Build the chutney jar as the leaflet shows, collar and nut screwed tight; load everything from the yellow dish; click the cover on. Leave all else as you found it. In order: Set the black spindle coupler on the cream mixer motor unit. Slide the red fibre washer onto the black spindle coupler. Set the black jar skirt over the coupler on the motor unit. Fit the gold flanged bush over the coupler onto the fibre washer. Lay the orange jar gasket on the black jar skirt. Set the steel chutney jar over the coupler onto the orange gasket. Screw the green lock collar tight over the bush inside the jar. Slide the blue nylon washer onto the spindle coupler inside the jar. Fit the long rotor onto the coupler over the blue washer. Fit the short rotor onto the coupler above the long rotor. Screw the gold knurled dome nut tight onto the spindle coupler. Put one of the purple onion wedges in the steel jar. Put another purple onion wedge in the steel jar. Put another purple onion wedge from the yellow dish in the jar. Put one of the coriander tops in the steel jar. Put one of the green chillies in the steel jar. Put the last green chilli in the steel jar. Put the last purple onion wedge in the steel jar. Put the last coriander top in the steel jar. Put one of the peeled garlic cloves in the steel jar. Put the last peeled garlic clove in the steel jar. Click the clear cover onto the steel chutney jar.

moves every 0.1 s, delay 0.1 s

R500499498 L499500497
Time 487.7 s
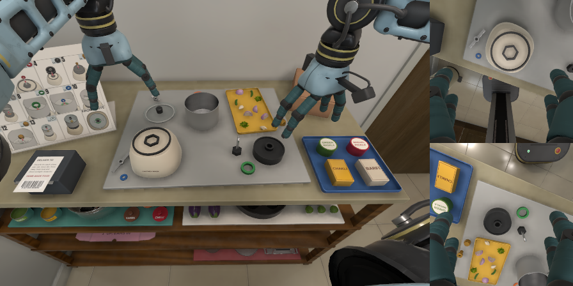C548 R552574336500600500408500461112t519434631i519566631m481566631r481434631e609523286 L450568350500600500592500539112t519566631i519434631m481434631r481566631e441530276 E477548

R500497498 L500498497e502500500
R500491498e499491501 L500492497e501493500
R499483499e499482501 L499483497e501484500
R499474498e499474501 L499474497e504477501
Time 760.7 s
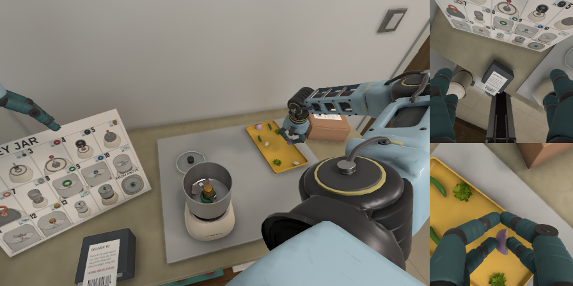C546 R577643396518594528584500446000t518492631i519505631m481513631r481487631e590549320 L406568319500600500569500573112t519566631i519434631m481434631r481566631e427531247 E454546

R476475477500504501500e510495488
R463469466499507502500
R452464456499509503500
R445462450498510503500
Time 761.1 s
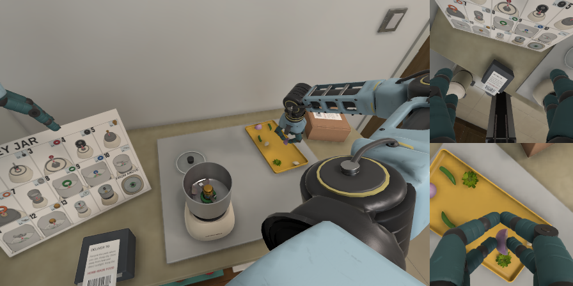C546 R568634388518595527581501441000t518492631i519505631m481513631r481487631e594546315 L406568319500600500569500573112t519566631i519434631m481434631r481566631e427531247 E454546

R441461446497510503500t500502499
R440460444497511503500
R440460443497511503500e501502500
R440460442497511503500
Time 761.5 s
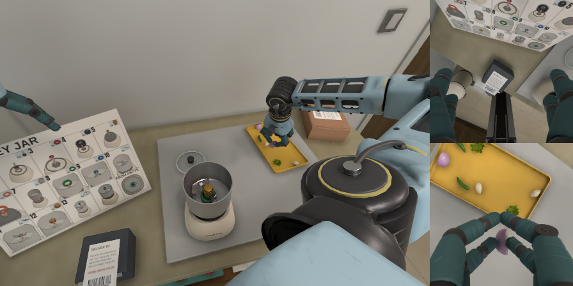C546 R550622371518596523574502432000t518492630i519505631m481513631r481487631e596545312 L406568319500600500569500573112t519566631i519434631m481434631r481566631e428531247 E454546

R440459442497511503500
R441460441497511502500
R441460441497512502500
R441461440496512502500
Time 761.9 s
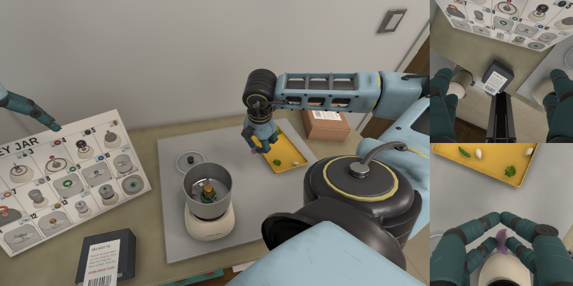C546 R531610354518597519565503424000t518492630i519505631m481513631r481487631e592547317 L406569319500600500569500573112t519566631i519434631m481434631r481566631e427531247 E454546

R441464439496512502500
R441469438496511502500
R440482436497511502500t500501499i500497498
R442496436497511502500
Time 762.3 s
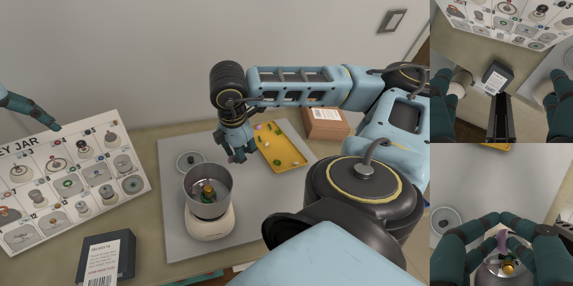C546 R512601335518597514555502416000t518492630i519505631m481513631r481487631e579552331 L406569319500600500569500573112t519566631i519434631m481434631r481566631e427531247 E454546

R450513444497510501500
R461525456497508501500e448518523
R476529471
R488526484
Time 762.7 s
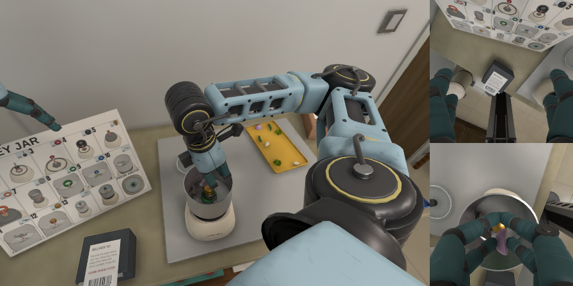C546 R499606321518598510547500412000t518492630i519505630m481513631r481487631e562557339 L406568319500600500569500573112t519566631i519434631m481434631r481566631e428531247 E454546

R495517492t500502500
hold
hold
Ri500496499
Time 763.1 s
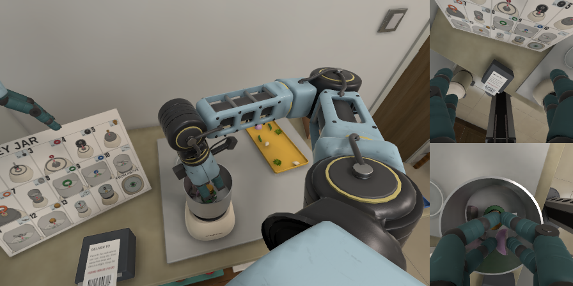C546 R498610319518598509546500411000t518492631i519505630m481513631r481487631e559559340 L406568319500600500569500572112t519566631i519434631m481434631r481566631e428531247 E454546

R500500498
hold
hold
hold
Rt500499500i500501499m500498499r500503499
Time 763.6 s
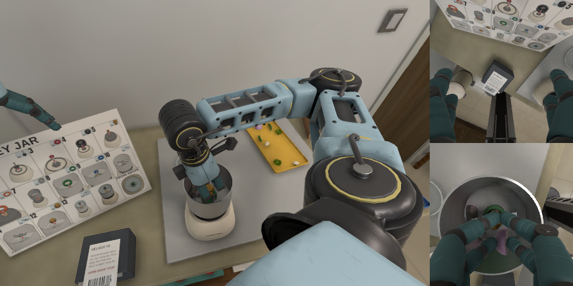C546 R498610319518598509546500411000t518492631i519505631m481513631r481487631e560559340 L406568319500600500569500573112t519566631i519434631m481434631r481566631e428531247 E454546

Rt500492500i500509500m500502500r500498500
Rt500489500i500514500m500505500r500494500
Rt500490500i500513501m500505500r500494500
Rt500495500
Rr500498500
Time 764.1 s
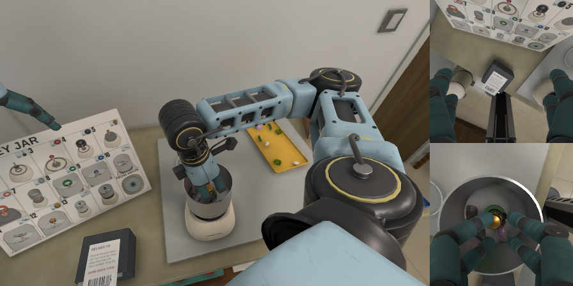C546 R498610319518598509546500411020t518481631i519518631m481518631r481482631e560559340 L406568319500600500569500573112t519566631i519434631m481434631r481566631e428531247 E454546

Ri500501500
Rt500501500
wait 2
R502490500t500497500i500503500m500503500r500497500
R506481504500501501500
R519475517500502502500i500502500
